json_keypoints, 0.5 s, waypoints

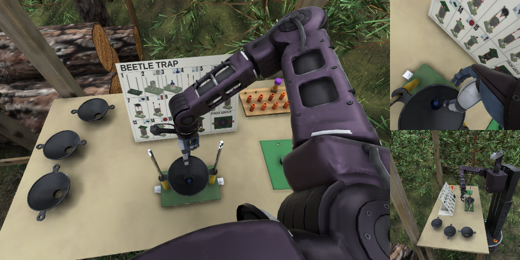R 343 -90 109, -61 16 -77, 73 -26 -63, 42, tips 12 12 104, 20 66 105, 6 67 105, -8 34 52, -18 33 48. Base. Camera 116 -28 635, 51 -20 -84, -37 -93 0
{"arm": {"points": [417.0, -109.0, 202.2, 320.8, -82.3, 128.8, 366.2, -98.2, 89.7], "thumb": [12.4, 11.9, 104.3], "index": [20.1, 66.3, 105.2], "middle": [5.5, 66.7, 105.3], "ring": [-8.0, 34.4, 52.0], "little": [-18.1, 32.5, 48.4]}, "base": [0.0, 0.0, 0.000]}

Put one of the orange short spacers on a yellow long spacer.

{"arm": {"points": [424.3, -112.5, 211.6, 328.1, -85.2, 138.3, 373.9, -101.0, 98.9], "thumb": [12.5, 11.7, 104.3], "index": [19.9, 67.2, 105.1], "middle": [5.4, 66.5, 105.2], "ring": [-8.0, 34.3, 55.1], "little": [-18.0, 32.6, 49.2]}, "base": [-0.1, 0.2, 0.000]}
